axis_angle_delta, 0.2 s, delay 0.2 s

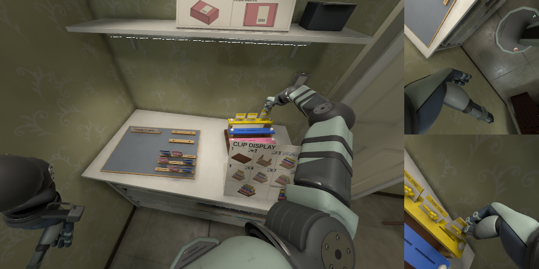R 548 -668 226, 6 -3 -100, 91 -41 7, 0, tips 13 33 105, 21 43 106, 5 45 105, -8 36 47. L 266 248 337, -71 44 -55, -62 0 79, 81, tips 13 10 103, 18 -89 104, 3 -90 105, -11 -90 102. Base. Head -26 47. Camera 126 -37 718, 61 -29 -73, -43 -90 0

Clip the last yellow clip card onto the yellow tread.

right position: 0.0 0.0 -1.1; rotation: -0.38 -0.79 -0.48 0.3; thumb: 0.2 1.0 -0.3; index: -0.2 -0.6 -0.2; middle: 0.0 -0.4 -0.2; ring: 0.0 0.0 0.0
left position: -0.1 0.0 0.0; rotation: -0.98 0.16 -0.12 0.1
base: 0.0 0.0 0.0
